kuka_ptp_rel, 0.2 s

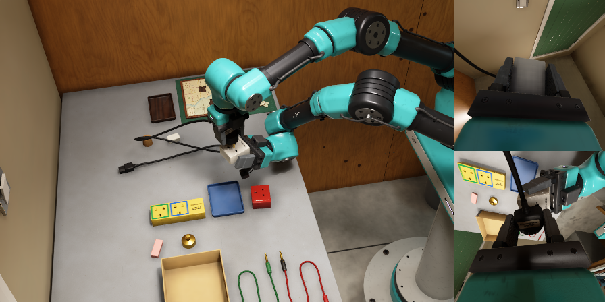R joints -23 57 50 -19 82 94, 768 -35 273, 0 -1 -100, -92 -40 1, 46. L joints -29 70 80 36 -98 -41, 759 -33 191, 83 37 42, -41 91 -1, 55. Camera 904 1068 1386, -8 -68 -73, -99 16 -5

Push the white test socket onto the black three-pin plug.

R: PTP_REL {A1 -0.17, A2 -0.84, A3 2.44, A4 0.02, A5 -1.55, A6 1.68}
R: GRIP(36.1)
L: GRIP(44.9)
